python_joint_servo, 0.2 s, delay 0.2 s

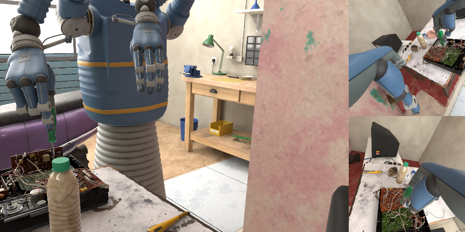R joints 140 8 -44 132 -48 45 53, 505 -576 235, 14 14 -98, 87 -49 5, 6, tips 26 54 197, 30 99 199, 11 71 102, -18 61 94. L joints 133 -8 62 110 80 44 -83, 482 -237 317, -1 0 -100, -86 50 1, 154, tips 26 17 196, 37 -167 198, 7 -168 200, -22 -169 194. Torso joints 335. Camera 1344 -842 464, -72 64 -25, 66 75 2
right.servo_j([2.437, 0.135, -0.760, 2.310, -0.838, 0.778, 0.930])
right.gripper.move(0.006)
right.move_thumb(0.026, 0.054, 0.197)
right.move_index(0.030, 0.099, 0.199)
right.move_middle(0.011, 0.071, 0.102)
right.move_ring(-0.018, 0.061, 0.094)
left.servo_j([2.328, -0.132, 1.089, 1.917, 1.390, 0.763, -1.455])
left.gripper.move(0.154)
left.move_thumb(0.026, 0.017, 0.196)
left.move_index(0.037, -0.167, 0.198)
left.move_middle(0.007, -0.168, 0.200)
left.move_ring(-0.022, -0.169, 0.194)
torso.move(0.335)

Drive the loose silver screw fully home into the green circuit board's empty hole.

right.servo_j([2.435, 0.050, -0.725, 2.368, -0.626, 0.710, 0.975])
right.gripper.move(0.000)
right.move_thumb(0.028, 0.063, 0.195)
right.move_index(0.031, 0.089, 0.197)
left.servo_j([2.329, -0.135, 1.090, 1.918, 1.385, 0.765, -1.448])
